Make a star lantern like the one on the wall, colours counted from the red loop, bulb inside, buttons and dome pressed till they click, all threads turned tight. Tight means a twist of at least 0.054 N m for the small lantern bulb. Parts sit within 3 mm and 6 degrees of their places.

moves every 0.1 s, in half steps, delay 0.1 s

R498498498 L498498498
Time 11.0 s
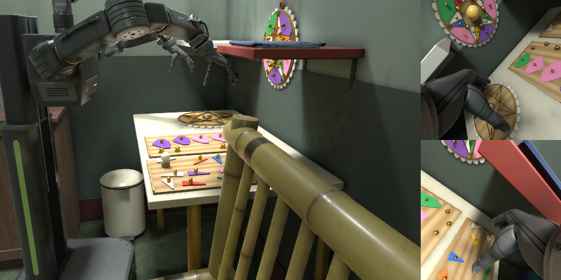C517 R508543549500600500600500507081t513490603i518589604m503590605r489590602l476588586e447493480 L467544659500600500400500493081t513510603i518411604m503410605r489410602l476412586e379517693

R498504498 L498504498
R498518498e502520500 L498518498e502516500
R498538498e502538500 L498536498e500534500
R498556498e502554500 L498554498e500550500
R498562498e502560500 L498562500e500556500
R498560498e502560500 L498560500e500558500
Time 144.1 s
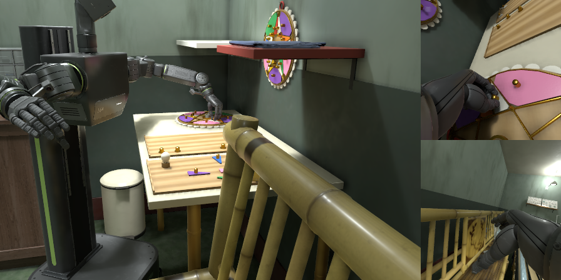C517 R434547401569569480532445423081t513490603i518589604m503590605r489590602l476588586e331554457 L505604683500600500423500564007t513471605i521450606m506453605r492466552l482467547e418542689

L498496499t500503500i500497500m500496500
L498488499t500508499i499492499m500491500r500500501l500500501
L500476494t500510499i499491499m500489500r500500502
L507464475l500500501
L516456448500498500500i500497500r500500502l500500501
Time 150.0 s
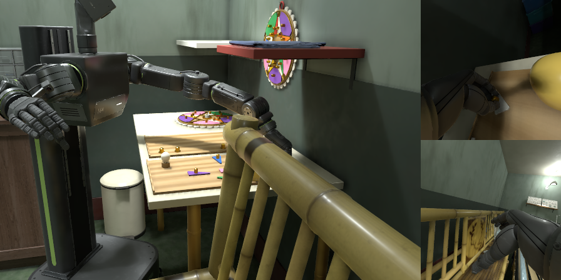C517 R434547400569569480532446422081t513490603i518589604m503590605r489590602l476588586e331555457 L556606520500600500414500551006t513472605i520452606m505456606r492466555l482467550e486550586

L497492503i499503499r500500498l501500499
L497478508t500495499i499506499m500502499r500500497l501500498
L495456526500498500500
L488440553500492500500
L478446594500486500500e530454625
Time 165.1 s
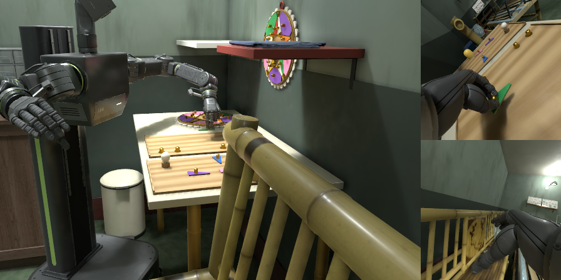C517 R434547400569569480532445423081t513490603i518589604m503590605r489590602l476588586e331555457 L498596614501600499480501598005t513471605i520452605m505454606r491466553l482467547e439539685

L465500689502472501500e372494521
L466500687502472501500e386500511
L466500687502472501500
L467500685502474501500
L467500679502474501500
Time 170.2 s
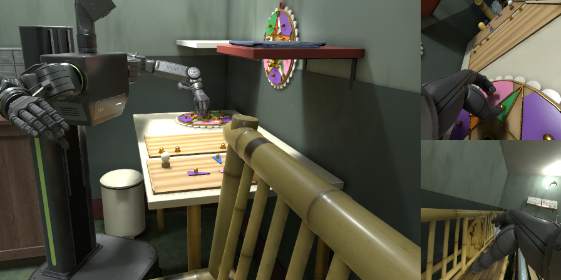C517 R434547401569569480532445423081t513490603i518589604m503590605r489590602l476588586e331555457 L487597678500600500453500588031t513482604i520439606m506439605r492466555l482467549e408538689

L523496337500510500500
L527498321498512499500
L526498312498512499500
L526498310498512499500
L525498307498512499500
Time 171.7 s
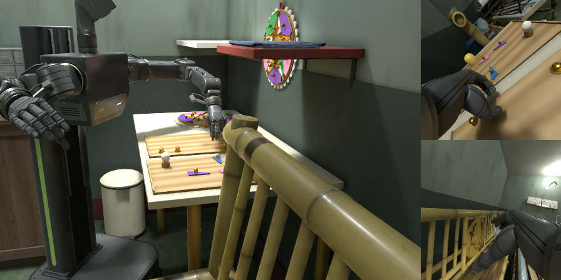C517 R434547400569569480532446422081t513490603i518589604m503590605r489590602l476588586e331555457 L504597567499600501476499597031t513482604i520439606m506439605r492466555l482467550e474543659

L518506352e577508370
L514514386499506497500
L507516431
L504514465
L503510486498502499500
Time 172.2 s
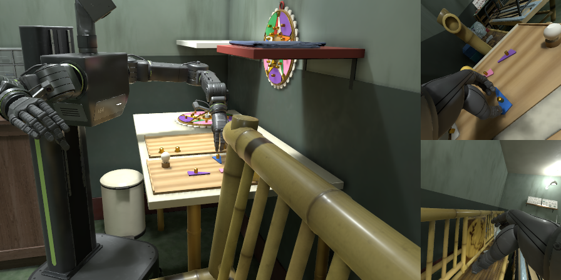C517 R434547400569569480532446422081t513490603i518589604m503590605r489590602l476588586e331555457 L506599546499600501480499598031t513482604i520439606m506439605r492466555l482467550e485545640

L501508496
L500504500498500499500
hold
hold
hold
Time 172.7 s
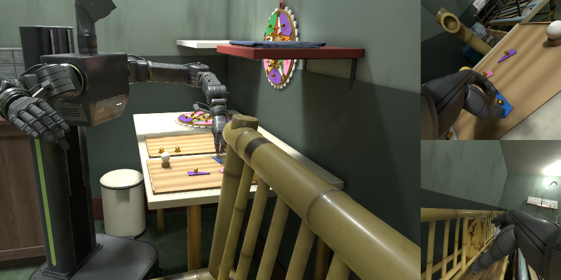C517 R434547400569569480532446422081t513490603i518589604m503590605r489590602l476588586e331555457 L507600545500600500480500598031t513482604i520439606m506439605r492466555l482467550e485546640

hold
hold
hold
L499498504
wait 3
L499508502t500497500i500504500m500503500
L499516504500502500500t500495500i500506500m500505500
L499526504i500506500m500506500
L499530504t500496500i500506500m500506500
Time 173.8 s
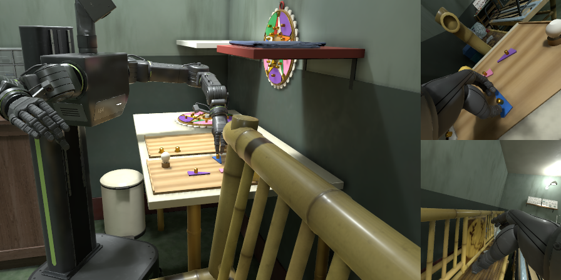C517 R434547400569569480532446422081t513490603i518589604m503590605r489590602l476588586e331555457 L507601545500600500480500598025t513480604i520443606m505442605r492466555l482467550e485546640

L499526502t500496500i500506500m500506500
L499520502t500496500i500506500m500506500
L499512502t500496500i500507500m500506500
Lt500496500i500507500m500506500
Lt500496500i500507499m500506499
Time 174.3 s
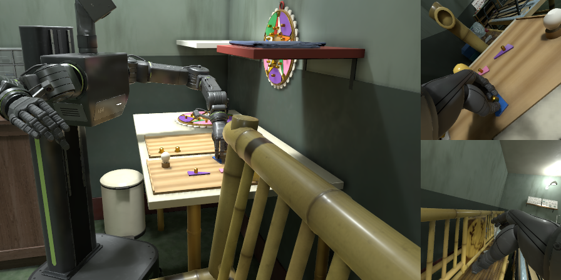C517 R434547400569569480532446422081t513490603i518589604m503590605r489590602l476588586e331555457 L507606546499600500481500598010t513474604i520452606m506451606r492466555l482467550e485549640

Lt500499500i499503499m500501499
Lt500496499i499502499m500501499r500500499l501500499
L499500502r500500498l501500498
L499490504
L499478508500498500500r500500498
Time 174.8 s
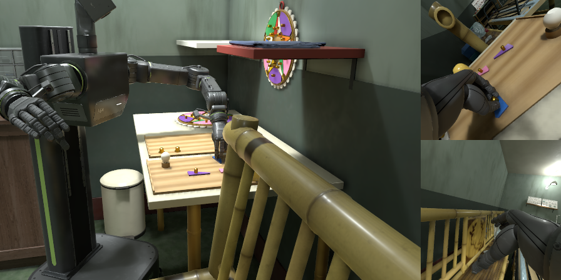C517 R434547400569569480532446422081t513490603i518589604m503590605r489590602l476588586e331555457 L507606546500600500481500598006t513473605i520455606m506454605r492466554l482467548e485549640

L497456527500488500500
L494442553500476500500
L492446595498458499500
L488462631500444500500
L487480659500432500500
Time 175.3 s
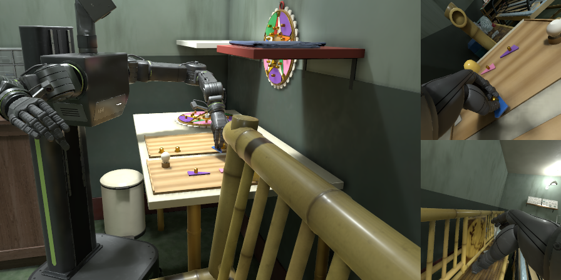C517 R434547400569569480532446422081t513490603i518589604m503590605r489590602l476588586e331555457 L506598555500600500467500594006t513473605i520455606m506454605r492466553l482467548e482545647

L484490672500426500500
L485496677500422500500
L484498679500420500500
L483498681502420501500
L483500681501420503500
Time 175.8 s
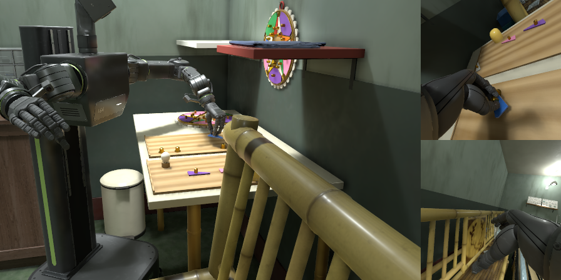C517 R434547400569569480532445422081t513490603i518589604m503590605r489590602l476588586e331555457 L503596592500600499422501562006t513473605i520455606m506454605r492466553l482467548e456542676

L483500681502420501500
L483500681502420501500
Re500498500 L483500681502420501500e364478543
L483500683502420501500
L483500681500420500500
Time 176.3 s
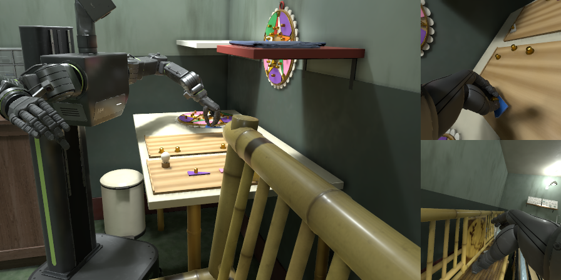C517 R434547400569569480532445423081t513490603i518589604m503590605r489590602l476588586e331555457 L501596627500600500401500513006t513473605i520455606m506454605r492466553l482467548e429538687

L483500681500420500500
L485500681502420501500e409492506
L485500681502420501500t501496499r500499499l500500499
L485500681502420501500
L483500683502420501500
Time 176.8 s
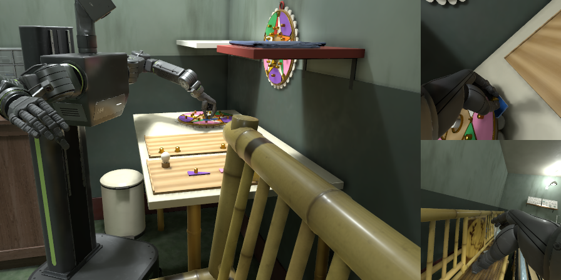C517 R434547401569569480532445422081t513490603i518589604m503590605r489590602l476588586e331555457 L498596662500600499408500460006t513473605i520455606m506454605r492466552l482467547e411536689

L483500683502420501500e469500498
L483500683502420501500e484504498
L484500683500418500500e496508501
L484500679500420500500
L485500671502422501500
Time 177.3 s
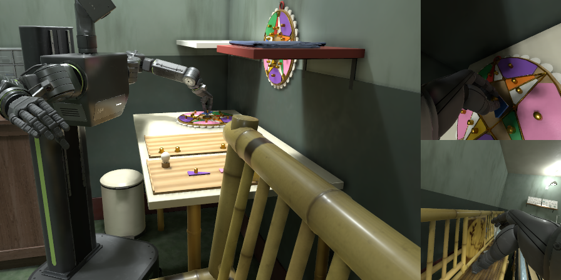C517 R434547401569569480532445423081t513490603i518589604m503590605r489590602l476588586e331555457 L496596694500600499438499422006t513473605i520455606m506454605r492465552l482467547e407536689

L485500658502430501500
L489500623502444501500
L493500587502462501500
L495508549502478501500
L498514525
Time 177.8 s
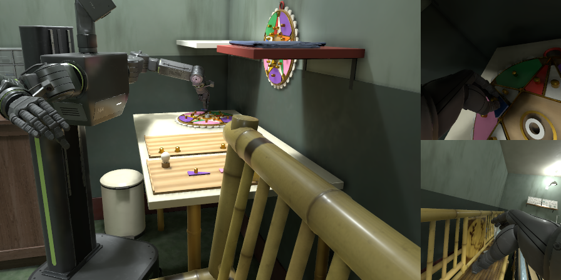C517 R434547401569569480532445423081t513490603i518589604m503590605r489590602l476588586e331555457 L493596720500600499473499404006t513473605i520455606m506454605r492465552l482467547e412536689

L499518510
L499516502
hold
L498506499
hold
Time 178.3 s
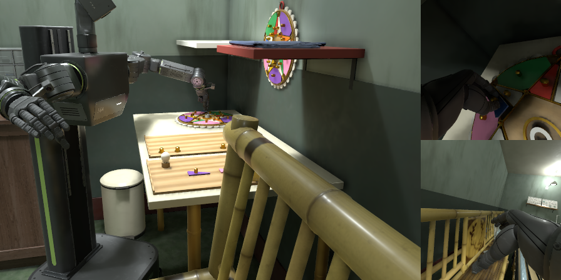C517 R434547401569569480532445423081t513490603i518589604m503590605r489590602l476588586e331555457 L493599722500600499476499403006t513473605i520455606m506454605r492465552l482467547e414536689

L500502500
L500500500
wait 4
L501498498
hold
hold
L499500497
hold
hold
hold
